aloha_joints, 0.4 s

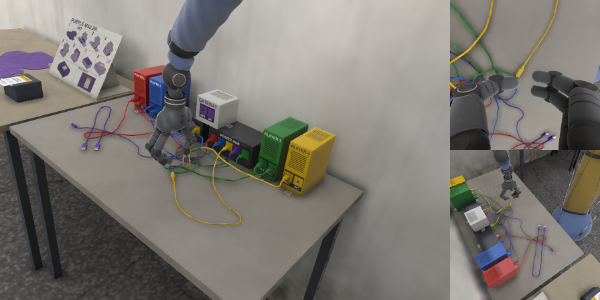R joints 54 88 -92 108 -55 -11 -23, 438 -675 81, -1 1 -100, -63 78 1, 23, tips 0 -23 159, 15 22 160, -15 22 160. Torso joints 920. Base. Camera -518 -732 673, 86 -9 -50, -4 -99 11
[0.950, 1.539, -1.600, 1.878, -0.954, -0.199, -0.406, 0.15, 0.000, -0.023, 0.159, 0.015, 0.022, 0.160, -0.015, 0.022, 0.160, 0.920, 0.000, 0.000, 0.000]

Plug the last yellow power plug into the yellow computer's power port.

[0.909, 1.514, -1.619, 1.828, -0.891, -0.201, -0.403, 0.15, 0.000, -0.024, 0.159, 0.015, 0.021, 0.160, -0.015, 0.023, 0.160, 0.919, 0.000, 0.000, 0.000]
